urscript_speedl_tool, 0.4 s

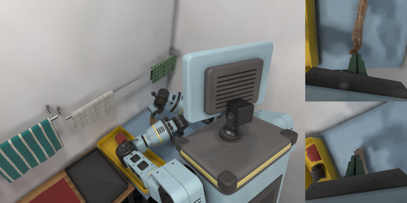R 24 966 858, -26 96 11, 76 13 64, 2. L 155 964 695, -3 95 31, 77 -17 61, 2. Base. Camera 1099, 2 70 72, 100 -2 0

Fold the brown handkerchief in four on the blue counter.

speedl(in_tool([-0.004, -0.079, 0.009, 0.04, -0.01, 0.01]), a=5) # right
rq_move(246) # right
speedl(in_tool([-0.001, -0.075, -0.013, 0.17, 0.01, 0.04]), a=5) # left
rq_move(246) # left
set_base([0.000, 0.000, 0.000])
